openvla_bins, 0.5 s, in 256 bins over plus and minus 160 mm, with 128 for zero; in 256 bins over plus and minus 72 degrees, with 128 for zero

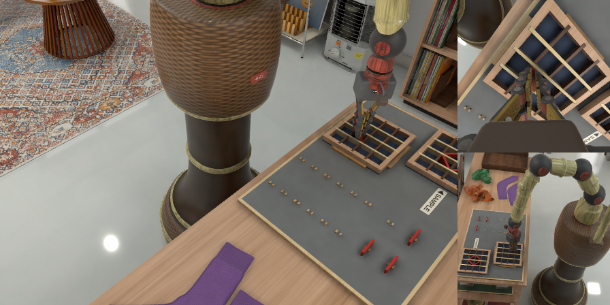R 372 -67 1169, 0 70 71, 100 1 -1, 5. Base. Camera 843, 0 -70 -71

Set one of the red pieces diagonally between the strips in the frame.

128 128 128 128 128 128 38 128 128 128
